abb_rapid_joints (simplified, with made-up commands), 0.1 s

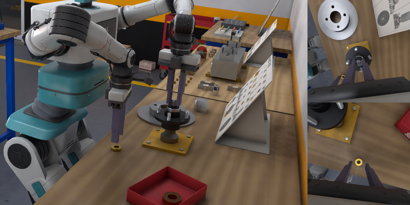R joints 121 44 -127 139 -86 65 77, 292 -176 54, 0 0 -100, 18 -98 0, 52. L joints 114 4 -105 84 -64 81 161, 432 -37 159, 0 0 -100, 100 -5 0, 23. Torso joints 307. Base. Camera 733 -1310 625, -26 90 -35, 94 31 10
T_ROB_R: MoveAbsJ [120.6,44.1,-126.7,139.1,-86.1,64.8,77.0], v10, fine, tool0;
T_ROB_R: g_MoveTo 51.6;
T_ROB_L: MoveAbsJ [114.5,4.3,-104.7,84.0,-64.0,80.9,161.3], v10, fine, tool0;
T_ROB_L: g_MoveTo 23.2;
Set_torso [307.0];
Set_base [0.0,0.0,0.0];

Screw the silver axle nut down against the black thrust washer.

T_ROB_R: MoveAbsJ [120.6,44.0,-126.7,139.0,-86.1,64.8,77.0], v10, fine, tool0;
T_ROB_L: MoveAbsJ [113.3,4.8,-103.2,84.1,-65.5,82.1,149.3], v60, fine, tool0;
T_ROB_L: g_MoveTo 12.1;
Set_base [0.2,0.0,0.0];
